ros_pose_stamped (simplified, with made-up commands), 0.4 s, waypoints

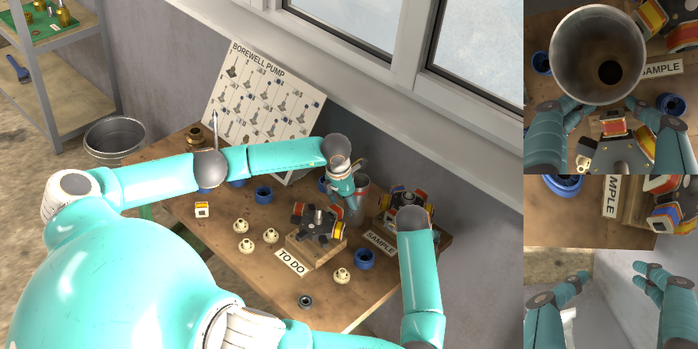R 633 -289 847, 45 -2 -89, 89 6 45, 62, tips 0 -40 145, 12 39 147, -12 39 147. L 657 -46 850, 26 -2 -96, -34 -94 -7, 40, tips 0 29 145, 12 -28 146, -12 -28 146. Base. Camera -321 -591 1960, 56 48 -67, 65 -76 0
right_pose: {position: {x: 0.6326, y: -0.2892, z: 0.8470}, orientation: {x: 0.669, y: 0.706, z: 0.152, w: 0.177}}
right_gripper: {position: 0.0617}
right_thumb: {thumb_x: 0.0000, thumb_y: -0.0398, thumb_z: 0.1453}
right_index: {index_x: 0.0115, index_y: 0.0387, index_z: 0.1467}
right_middle: {middle_x: -0.0115, middle_y: 0.0392, middle_z: 0.1467}
left_pose: {position: {x: 0.6574, y: -0.0456, z: 0.8495}, orientation: {x: -0.976, y: 0.174, z: -0.133, w: 0.011}}
left_gripper: {position: 0.0399}
left_thumb: {thumb_x: 0.0000, thumb_y: 0.0290, thumb_z: 0.1449}
left_index: {index_x: 0.0115, index_y: -0.0280, index_z: 0.1461}
left_middle: {middle_x: -0.0115, middle_y: -0.0280, middle_z: 0.1462}
base: {forward: 0.0000, left: 0.0000, turn_left: 0.000}

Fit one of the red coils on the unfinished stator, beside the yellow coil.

right_pose: {position: {x: 0.6326, y: -0.2891, z: 0.8471}, orientation: {x: 0.669, y: 0.706, z: 0.152, w: 0.177}}
right_gripper: {position: 0.0623}
right_thumb: {thumb_x: 0.0000, thumb_y: -0.0394, thumb_z: 0.1455}
right_index: {index_x: 0.0115, index_y: 0.0396, index_z: 0.1466}
right_middle: {middle_x: -0.0115, middle_y: 0.0393, middle_z: 0.1467}
left_pose: {position: {x: 0.6550, y: -0.0457, z: 0.8488}, orientation: {x: -0.970, y: 0.217, z: -0.109, w: 0.020}}
left_gripper: {position: 0.0172}
left_thumb: {thumb_x: 0.0000, thumb_y: 0.0150, thumb_z: 0.1445}
left_index: {index_x: 0.0115, index_y: -0.0214, index_z: 0.1467}
left_middle: {middle_x: -0.0115, middle_y: -0.0155, middle_z: 0.1462}
